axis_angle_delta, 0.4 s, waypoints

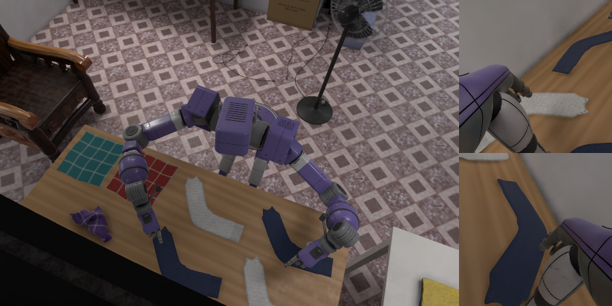R 594 -149 893, 0 0 -100, 67 74 0, 72, tips 15 -12 123, 15 106 124, 6 43 75, -10 40 67. L 464 420 989, -4 -23 -97, -91 41 -6, 72, tips 15 12 123, 15 -106 124, 6 -44 75, -10 -40 66. Base. Camera 826 286 2184, -47 -21 -86, -43 90 1

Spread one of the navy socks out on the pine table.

right position: 0.0 0.0 0.0; rotation: 0.86 0.45 0.23 0.1; gripper: 7.2; thumb: 0.0 0.0 0.0; index: 0.0 0.0 0.0; middle: 0.0 0.0 0.0; ring: 0.0 0.0 0.0
left position: 9.3 -10.0 -6.1; rotation: -0.17 -0.25 -0.95 22.1; thumb: 0.0 0.0 0.0; index: 0.0 0.0 0.0; middle: 0.0 0.0 0.0; ring: 0.0 0.0 0.1
base: 0.0 0.0 0.0
